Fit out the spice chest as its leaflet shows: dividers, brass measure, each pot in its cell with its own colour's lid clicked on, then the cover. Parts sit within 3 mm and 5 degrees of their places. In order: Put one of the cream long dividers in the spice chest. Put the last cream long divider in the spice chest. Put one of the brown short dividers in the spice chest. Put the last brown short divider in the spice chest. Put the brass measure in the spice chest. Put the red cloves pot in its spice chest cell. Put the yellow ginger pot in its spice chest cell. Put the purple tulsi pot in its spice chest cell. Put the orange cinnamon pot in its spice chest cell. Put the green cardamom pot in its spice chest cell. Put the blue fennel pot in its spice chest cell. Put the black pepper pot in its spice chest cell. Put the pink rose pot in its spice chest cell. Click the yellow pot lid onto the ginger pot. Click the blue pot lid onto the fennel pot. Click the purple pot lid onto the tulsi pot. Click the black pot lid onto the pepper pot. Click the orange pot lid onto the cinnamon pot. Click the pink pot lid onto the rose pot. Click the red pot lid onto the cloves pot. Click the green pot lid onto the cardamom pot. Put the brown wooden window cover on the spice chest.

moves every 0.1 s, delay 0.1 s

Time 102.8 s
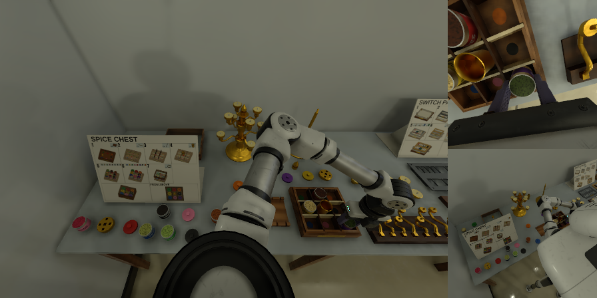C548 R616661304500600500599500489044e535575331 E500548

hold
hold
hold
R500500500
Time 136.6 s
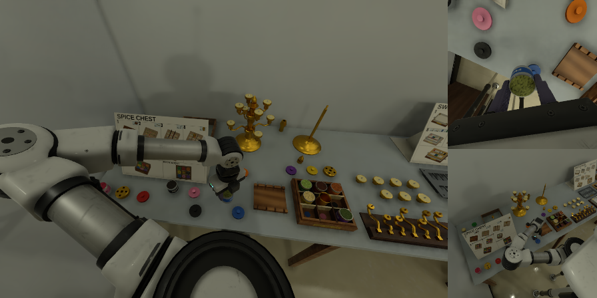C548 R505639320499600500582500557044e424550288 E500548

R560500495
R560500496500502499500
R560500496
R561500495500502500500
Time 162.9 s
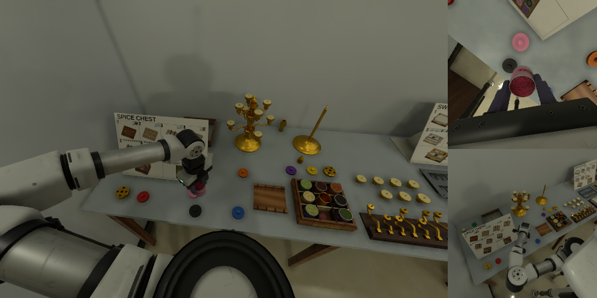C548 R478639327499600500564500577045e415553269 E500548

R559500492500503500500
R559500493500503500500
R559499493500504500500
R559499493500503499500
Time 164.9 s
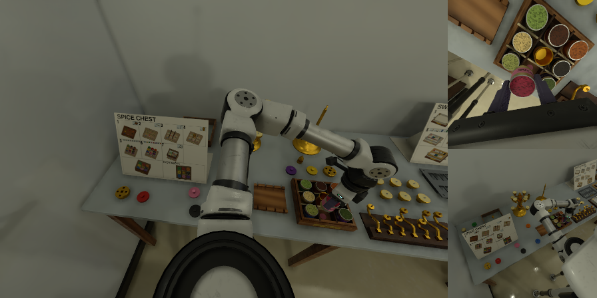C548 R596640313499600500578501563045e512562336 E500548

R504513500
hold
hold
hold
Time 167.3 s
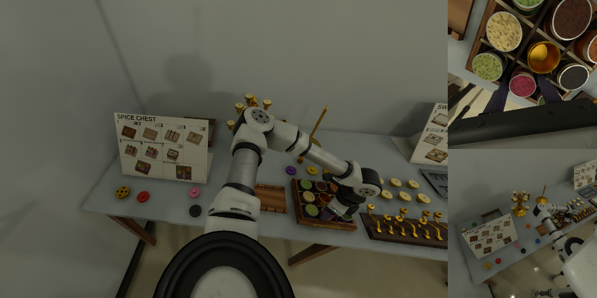C548 R601661313500600500578500562056e519574336 E500548

R502469510
R503464520
R506472535
R508485548
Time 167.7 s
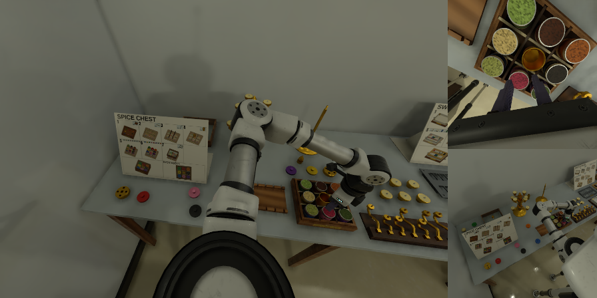C548 R602649318500600500579500562030e517569336 E500548

R509496556
R509499558
R509501557
R510501557501500500500
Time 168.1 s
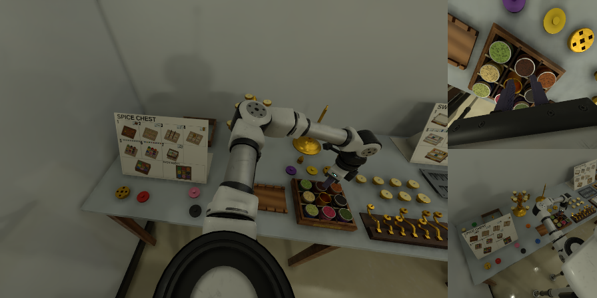C548 R605647340500600499579501562030e517569336 E500548

R510503557
R509506556
R508516549
R506526539
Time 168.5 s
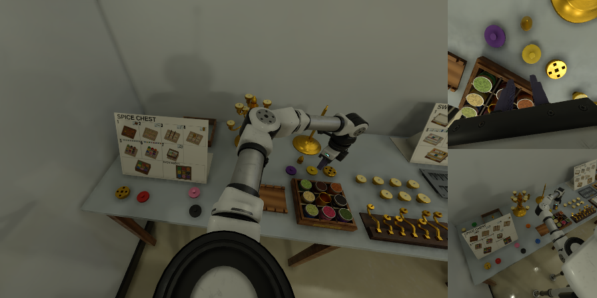C548 R608648362500600499578500562030e523574335 E500548

R504529523
R502525510
R501515501501500500500
R500506500
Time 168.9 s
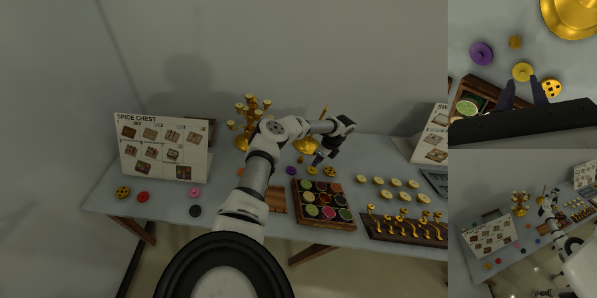C548 R610658371500600499579500562030e530582333 E500548

hold
hold
R501505499
R501511499
R501519498
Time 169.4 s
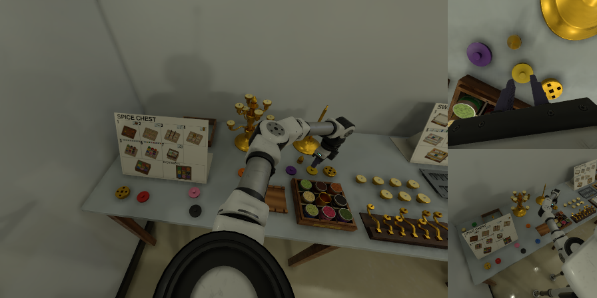C548 R610660371500600500578500562030e531583332 E500548

R501522499
R501521499
R500516499
R500509500
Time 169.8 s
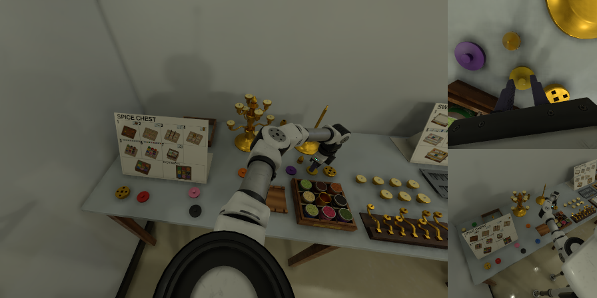C548 R610668370500600500578500562030e532587331 E500548

hold
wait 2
R500500500500500500470
hold
hold
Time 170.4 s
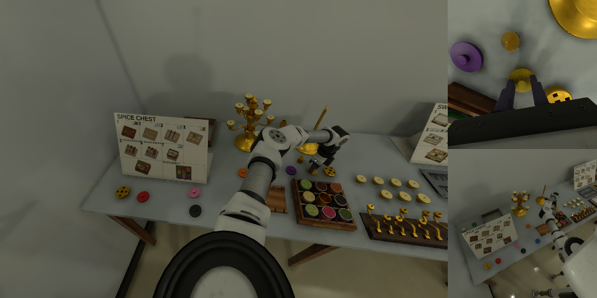C548 R610670370500600500578500562030e532588331 E500548

hold
hold
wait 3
R500490500
R500479500
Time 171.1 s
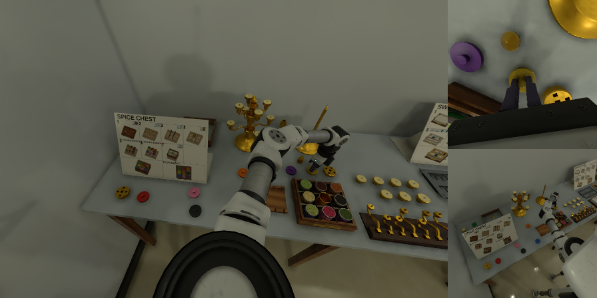C548 R610670370500600500578500562014e533588331 E500548

R499463499
R498453496
R492449485
R484455473
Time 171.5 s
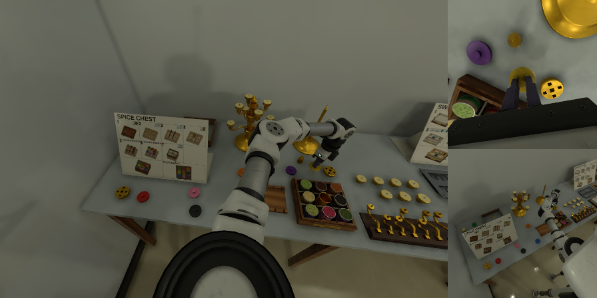C548 R610657369500600500578500562014e529581333 E500548

R476468460
R473480452
R471491448
R470497447
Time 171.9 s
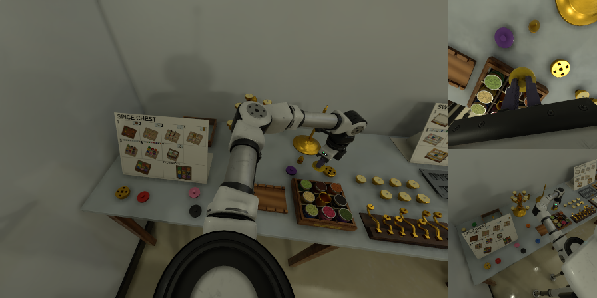C548 R602643355500600501579499562014e515569336 E500548

R470500448
R472500451
R479502463
R487504476
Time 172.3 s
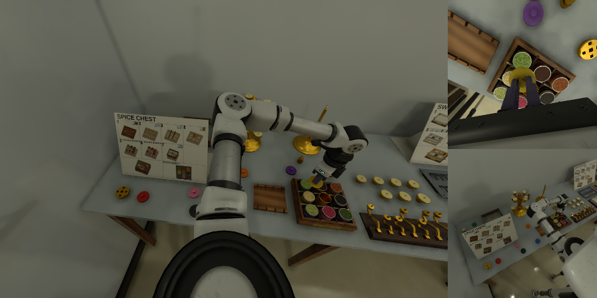C548 R590642335500600501579500562014e503564337 E500548

R495504488
hold
R500501500
hold
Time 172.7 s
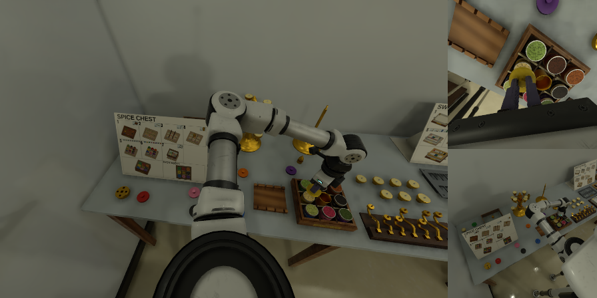C548 R587644328499600500579500562014e500564337 E500548

hold
R500500500
R500501500500500499500
R500506499
R500512499
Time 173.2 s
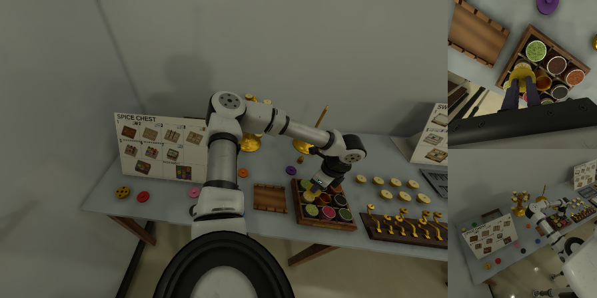C548 R587644329500600500579500562014e500564337 E500548

R500519499499500499500
R501522500499500498500
R500521500499500498500
R500517500
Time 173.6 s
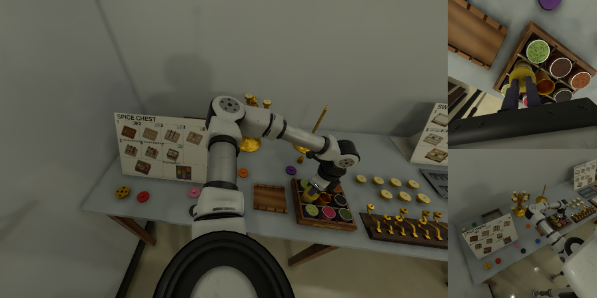C548 R587650329501600499578499562014e500568337 E500548

R500512499
R501509500
R500508500
R500508500
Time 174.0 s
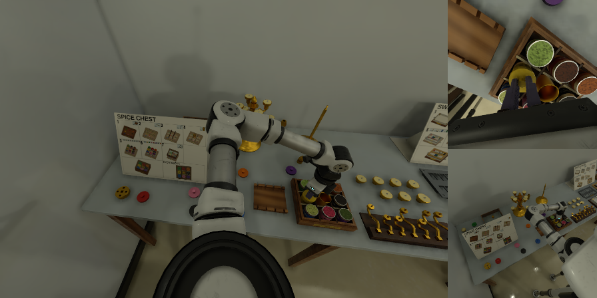C548 R587656329502600499578499562014e500571338 E500548

R500509500
R500507500
R500504500
R500501500
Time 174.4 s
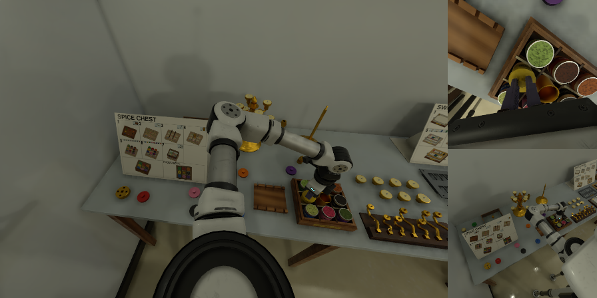C548 R587656329502600499578498562014e501572338 E500548

R500500500
hold
hold
R500500500500500500516
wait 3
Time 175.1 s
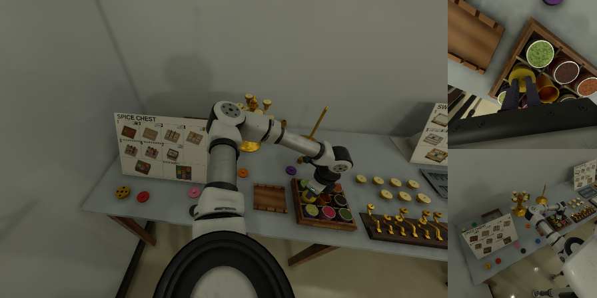C548 R587656329502600499578499562014e500571338 E500548

hold
hold
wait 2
R500491500
R497482500
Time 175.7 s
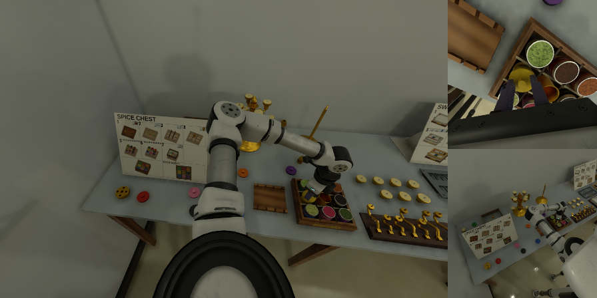C548 R587656329502600499578499562030e500571338 E500548

R485476498
R469477496
R455485493
R447494491
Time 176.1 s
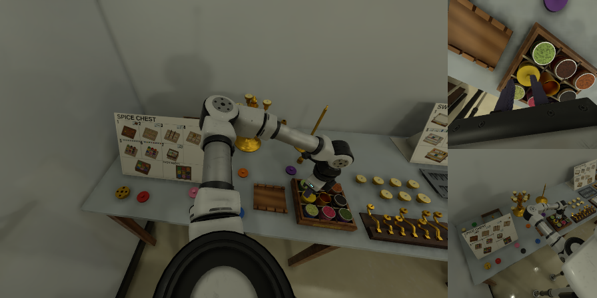C548 R581648328502600499579499562030e494566337 E500548

R444499490
R443500490
R443499491
R443499491500500501500
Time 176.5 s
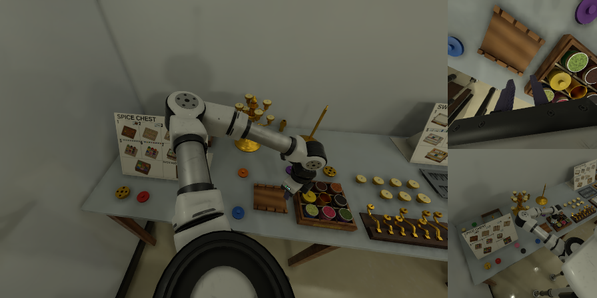C548 R559647324502600500579498562030e473561332 E500548

R443500490
R443500490
R443501491
R445505491500500501500
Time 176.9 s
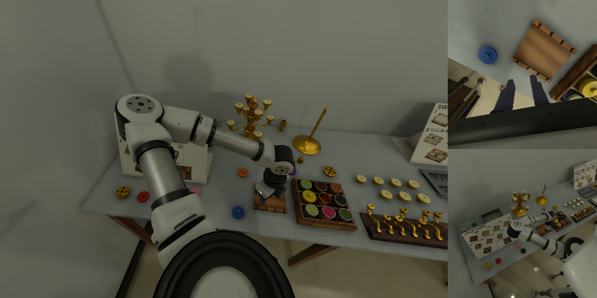C548 R536647320502600500579499562030e451557321 E500548

R452516492
R462525493
R477528495
R490523498
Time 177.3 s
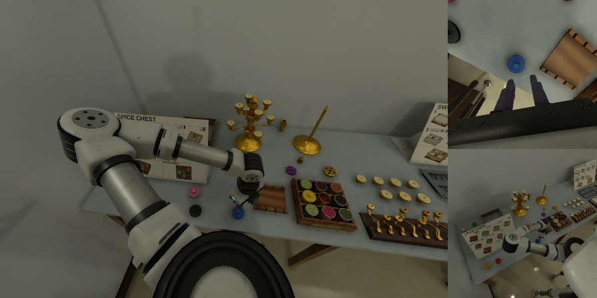C548 R516653317501600500579499562030e435557307 E500548

R498514500
hold
hold
hold
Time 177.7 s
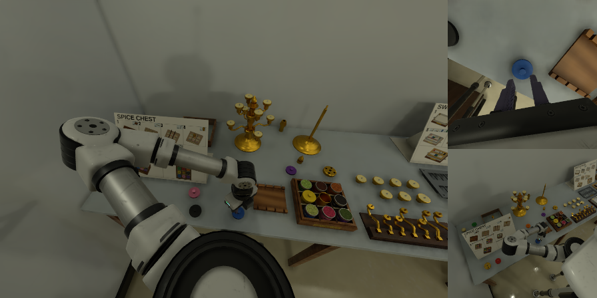C548 R514659316500600500579500562030e434560307 E500548

R500506501
R499513502
R499521502
R500525501
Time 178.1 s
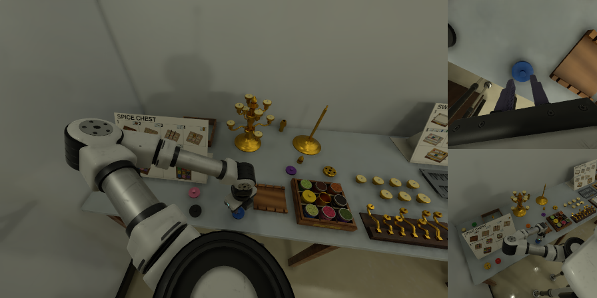C548 R513662317500600500579500562030e434562308 E500548

R500524500
R500518500
R500509500
R500503500
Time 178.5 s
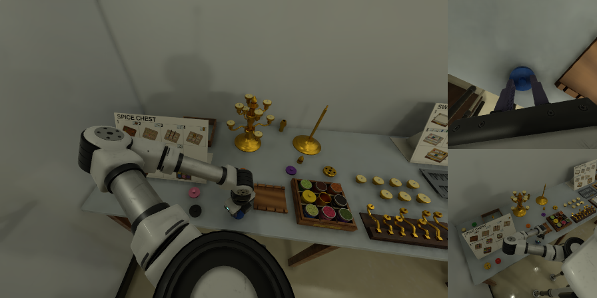C548 R513671317500600500579500562030e435569310 E500548

hold
hold
hold
R500500500500500500470
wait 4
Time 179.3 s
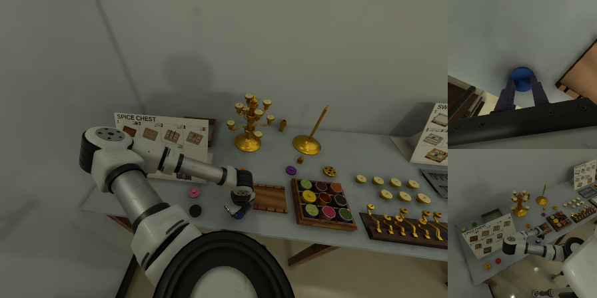C548 R513671317500600500579500562028e435569310 E500548

hold
hold
hold
R500491500
R500479501
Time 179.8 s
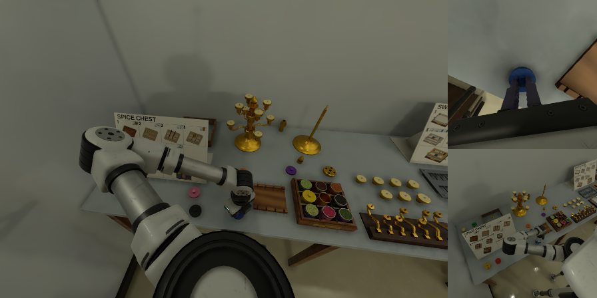C548 R513671317500600500578500562014e435569310 E500548

R501463501
R504452500
R515449500
R529454500
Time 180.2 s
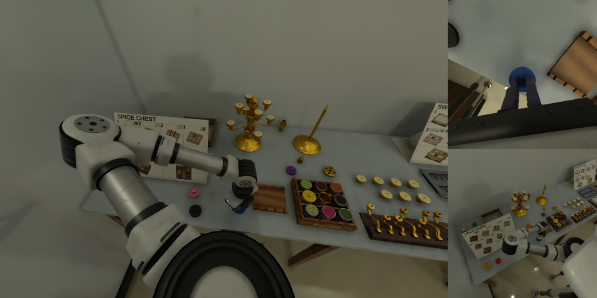C548 R515655317500600500579500562014e434559307 E500548

R544467499500500501500
R554479499
R560490498
R561496498
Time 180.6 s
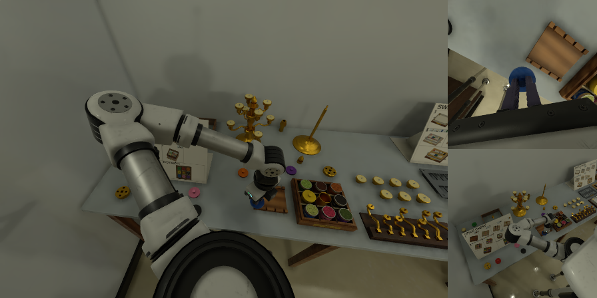C548 R533643317499600500579500562014e446552316 E500548

R561500498
R561500498
R561500498
R560500498
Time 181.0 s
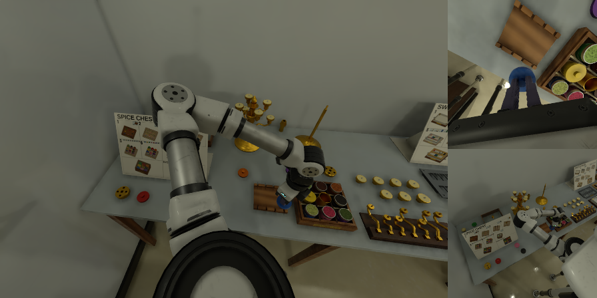C548 R557642316500600500578500562014e471555330 E500548

R558501498
R554502498500500500500
R542503499
R527504499
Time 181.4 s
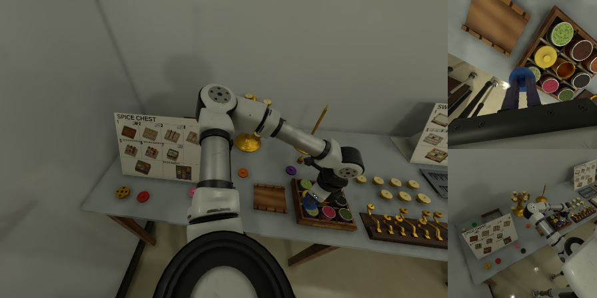C548 R580643315500600500578501562014e494559336 E500548

R512504500
R504502500
hold
hold
hold
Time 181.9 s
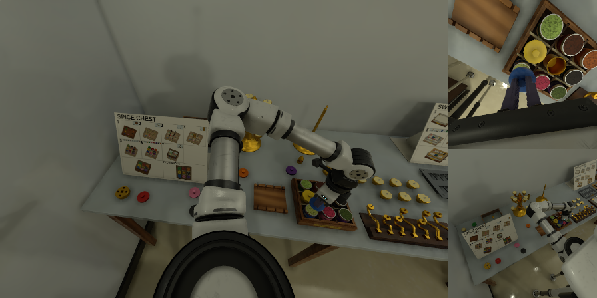C548 R585644315500600500578500562014e502561336 E500548

R499505499
R499512498
R500519498
R500522499
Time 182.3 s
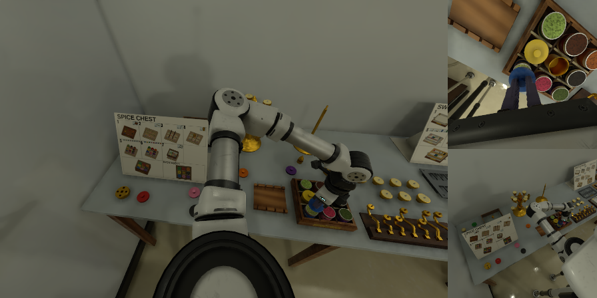C548 R585647315500600500578500562014e502562337 E500548

R500521500
R500517499
R500512500
R500509500
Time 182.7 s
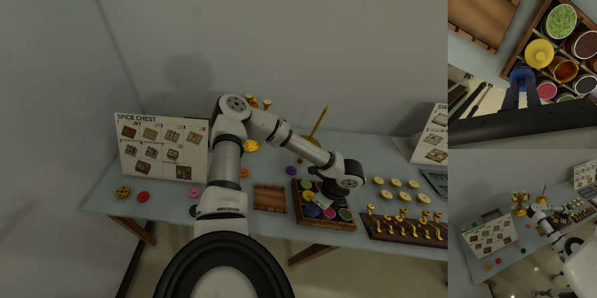C548 R585655314500600500578500562014e504566337 E500548

R500508500
R500508500
R499508500
hold
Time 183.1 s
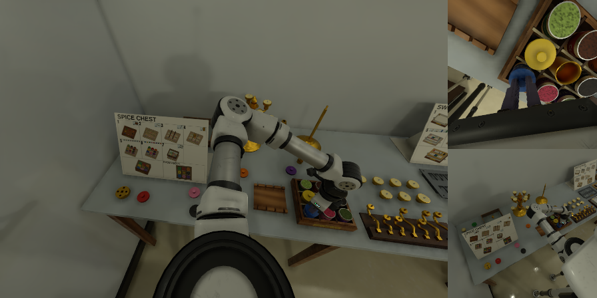C548 R585656315500600500578500562014e504568338 E500548

R500503500
R500500500
R500499500
hold
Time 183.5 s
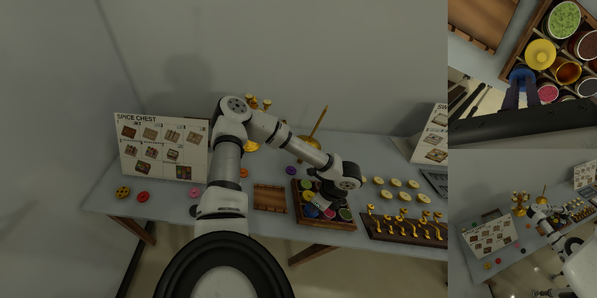C548 R585656315500600500578500562014e504567337 E500548

hold
hold
R500500500500500500516
hold
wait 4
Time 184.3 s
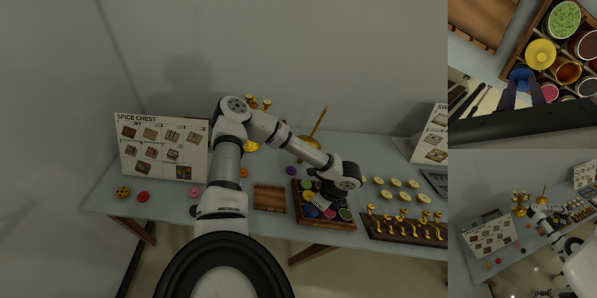C548 R585656315500600500578500562030e504567337 E500548

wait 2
R500490501
R500481504
R500478520
R500482538
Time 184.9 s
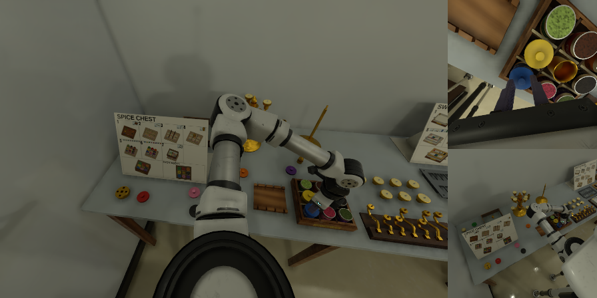C548 R585652315500600500578500562030e503565337 E500548

R499489553
R498496559
R498501561
R498502562
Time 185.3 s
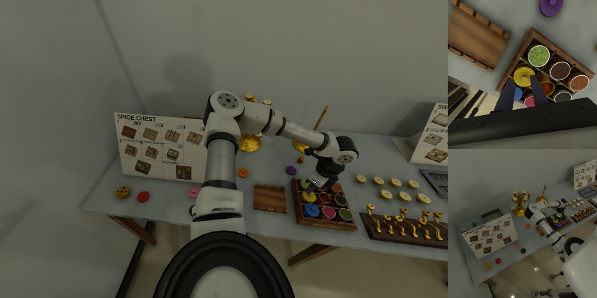C548 R585647333500600500578500562030e498564337 E500548

R499502561
R498505560
R499515554501500500500
R499525545
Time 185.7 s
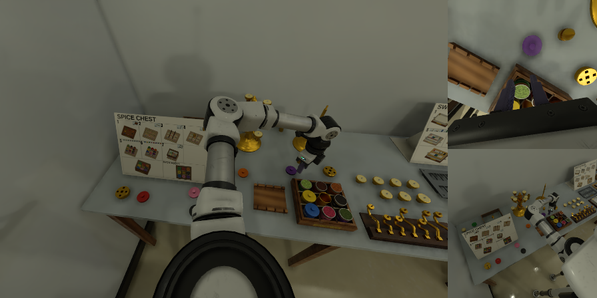C548 R584648358500600499578500562030e499568338 E500548

R500529527
R500526511
R500516502
R500506500
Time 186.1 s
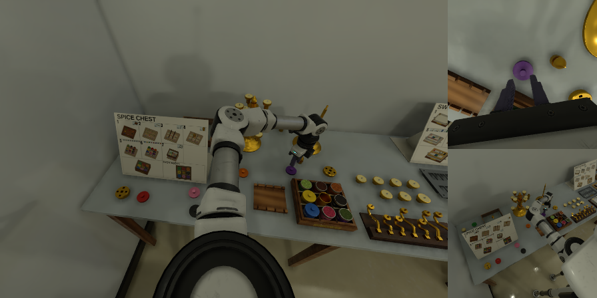C548 R583658370500600499578500562030e503576338 E500548

hold
hold
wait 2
R501500499
hold
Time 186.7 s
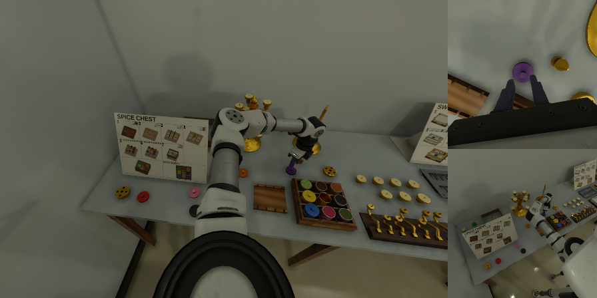C548 R583659371500600500578500562030e503577338 E500548

hold
hold
R500505500
R500511500
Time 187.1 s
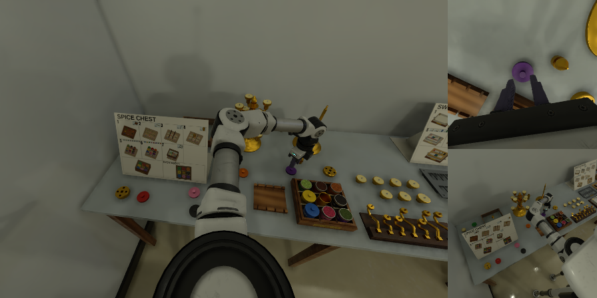C548 R584659370500600500578500562030e503577338 E500548

R500519499
R501522500
R501521500
R500515500
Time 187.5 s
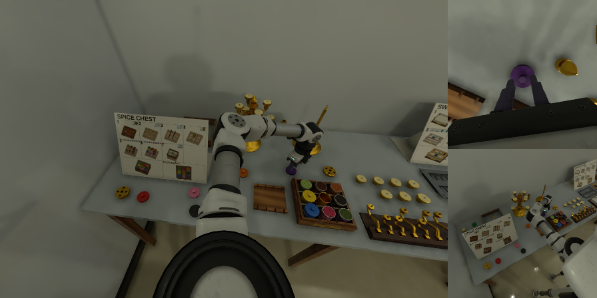C548 R584667371500600500578500562030e504580338 E500548

R499509499
hold
R500500500
hold
hold
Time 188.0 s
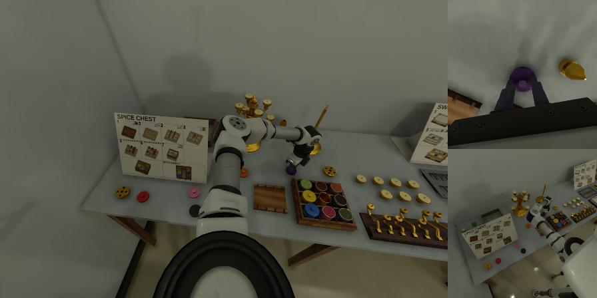C548 R584670370500600500578500562030e505583338 E500548

R500500500500500501470
hold
hold
hold
hold
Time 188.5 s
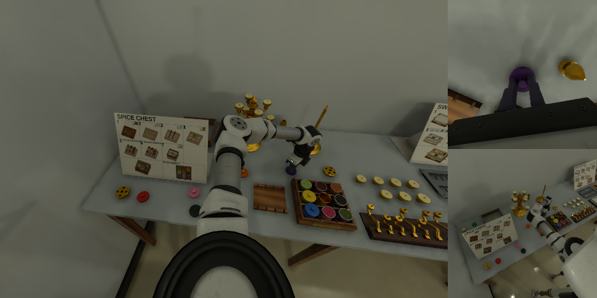C548 R584670370500600500578500562015e506582338 E500548

hold
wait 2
R500491500
R500481501
R501465500
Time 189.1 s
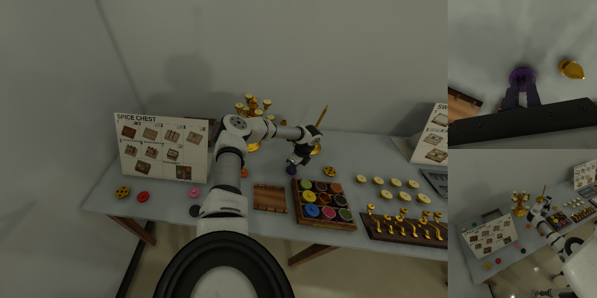C548 R584668370500600500578500562014e505582338 E500548

R502456497
R507451488
R513456476
R520467464500500500500
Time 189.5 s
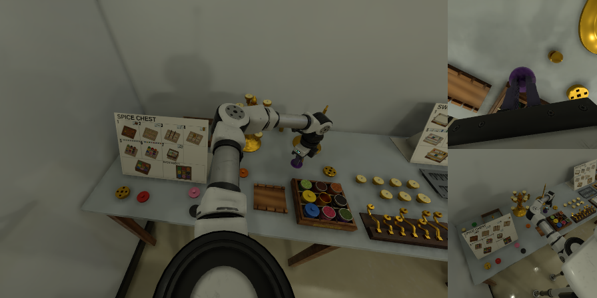C548 R586651367500600500578500562014e503573338 E500548

R524478456
R527489451
R527495450
R528499449
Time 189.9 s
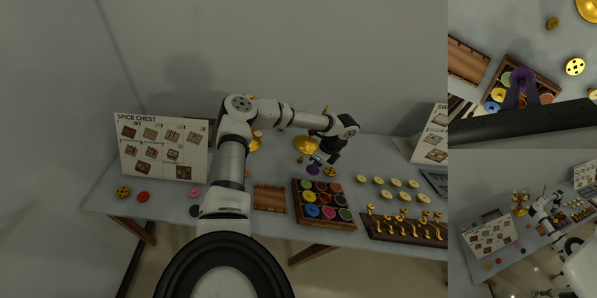C548 R595643349500600500578500562014e508566337 E500548

R527500449
R527500449
R527500450
R527500451
